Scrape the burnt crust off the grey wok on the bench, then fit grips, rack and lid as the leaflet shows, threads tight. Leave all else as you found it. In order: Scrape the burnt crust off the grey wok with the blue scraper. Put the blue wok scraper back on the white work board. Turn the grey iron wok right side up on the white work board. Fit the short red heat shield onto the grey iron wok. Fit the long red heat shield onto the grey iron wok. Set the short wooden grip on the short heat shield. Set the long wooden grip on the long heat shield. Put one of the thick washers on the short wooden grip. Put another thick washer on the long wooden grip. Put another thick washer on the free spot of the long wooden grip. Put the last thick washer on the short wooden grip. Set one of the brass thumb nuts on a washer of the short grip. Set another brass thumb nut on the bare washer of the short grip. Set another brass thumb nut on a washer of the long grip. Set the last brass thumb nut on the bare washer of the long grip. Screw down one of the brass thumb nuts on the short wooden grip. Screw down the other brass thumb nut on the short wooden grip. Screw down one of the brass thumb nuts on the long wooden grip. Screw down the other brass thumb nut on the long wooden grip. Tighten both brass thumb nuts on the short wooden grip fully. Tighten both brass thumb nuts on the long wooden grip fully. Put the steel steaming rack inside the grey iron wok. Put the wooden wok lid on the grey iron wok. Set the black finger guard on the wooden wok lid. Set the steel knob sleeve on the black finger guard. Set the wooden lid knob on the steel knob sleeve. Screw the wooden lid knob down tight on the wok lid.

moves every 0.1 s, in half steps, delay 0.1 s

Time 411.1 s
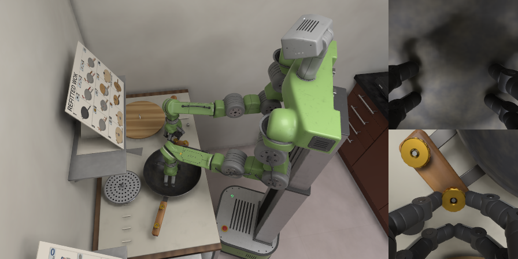C551 R475806483500600500413500451018t519484647i518518647m482506643r482495643e552741484 L473824430500600500519500598070t518543647i518457646m482457646r482543646e542744401

R518500501500624500500
R517500497501622499500t500511496i500484494m500493497r500507497e517492499
R514500494501606499500t500504499i500494498m500498499r500502499
R511500494500582500500t500499500i500501500m500501500r500499500
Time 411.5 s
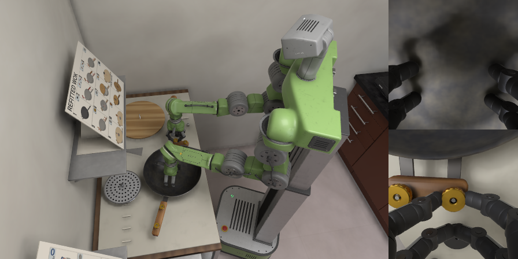C551 R479806484500600500406500534018t519484647i518518647m482506643r482494643e556739484 L473824430500600500519500598070t518543647i518457646m482457646r482543646e542744401

R506500497500546500500t500499500i500501500m500501500r500499500
R501500499500512500500t500499500i500502500m500502500r500498500
R494500503500474500500t500498500i500502500m500502500r500498500
R490500505500442500500t500495500i500505500m500508501r500492501
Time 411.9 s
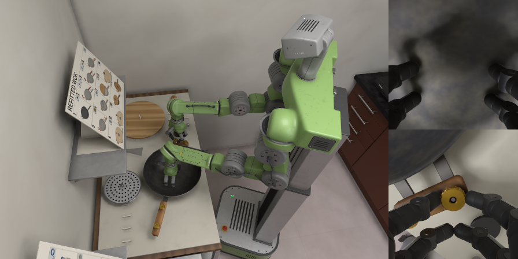C551 R480806483500600500418500557023t519481647i518520647m482508643r482492643e556739484 L473824430500600500519500598070t518543647i518457646m482457646r482543646e542744401

R486500503499410499500t500496499i500503499m500510502r500489502
R483502501499388499500i500501499m500510502r500489502 Lr500503502
R479500499500378500500m500507502r500492502
R481500496500376500500
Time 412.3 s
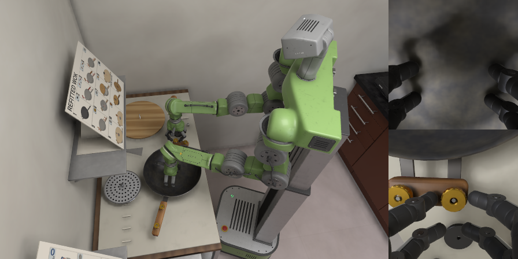C551 R477806484501600500400501495030t519477646i518523646m482518645r482481645e553740484 L473824430500600500519500598071t518543647i518457646m482457646r482543646e542744401

R483500492500376500500m500503501
R484502488500376500500 Lm500496502
R487500485500376500500r500499500
R491500483500380500500t500502500i500498500m500498500r500502500
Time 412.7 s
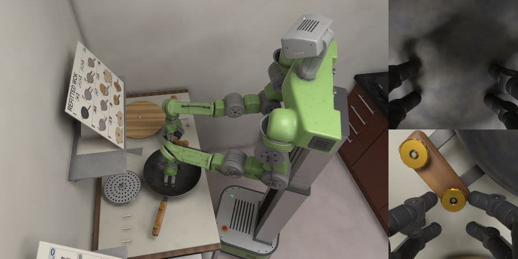C551 R474806482501600500432501427030t519477646i518523646m482522646r482479646e551742484 L473824430500600500519500598071t518543647i518457647m482457647r482543647e542744401

R494500483499396501500t500507500i500492500m500492500r500508500e497520494 Le504508498
R497502486500418500500t500504500i500498500m500498500r500502500
R500500492500452500500t500504499i500493498m500493498r500507498 Lr500503501
Rt500508497i500486495m500488495r500512495 Lm500496501
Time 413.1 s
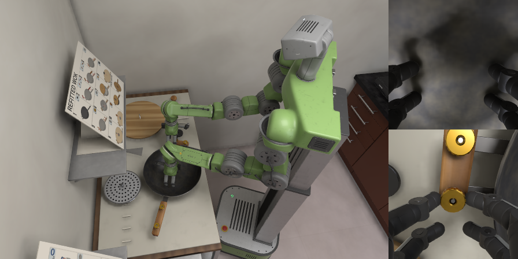C551 R473806479500600500503500400023t519481646i518520647m482518646r482483646e549745482 L473824430500600500519500598070t518543647i518457647m482457647r482543647e542744401

Rt500513495i500481492m500482493r500518493
Rm500487495r500513495
R499500501500506500500t500514495i500481493m500491497r500509497
R499498504500530500500
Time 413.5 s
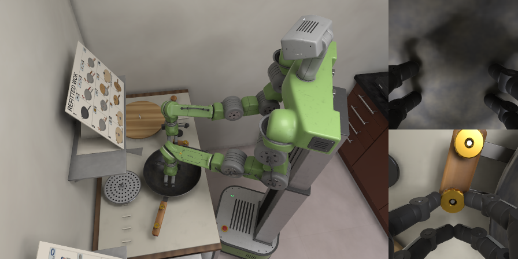C551 R473806479500600500506500400019t519482646i518517646m482506642r482494642e550746482 L473824430500600500519500598070t518543647i518457647m482457647r482543647e542744401

R499498510500558500500
R500498514500590500500i500480492 Lm500496501
R505500515500612500500 L510524495m500496500
R510500515501622499500
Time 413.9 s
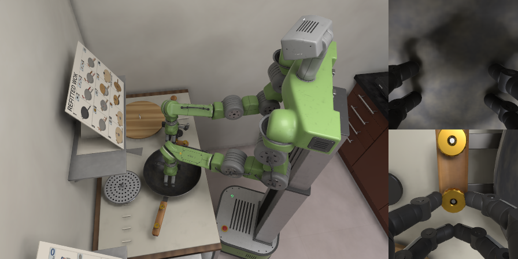C551 R474806481500600500460500408019t519483646i518518646m482506643r482494643e550743483 L473824430500600500519500598070t518543647i518457647m482457647r482543647e542744401

R512498514501624499500
R514498511500624500500 L510526495
R517500508500624500500 Lr500503501
R519500504500624500500e518494501
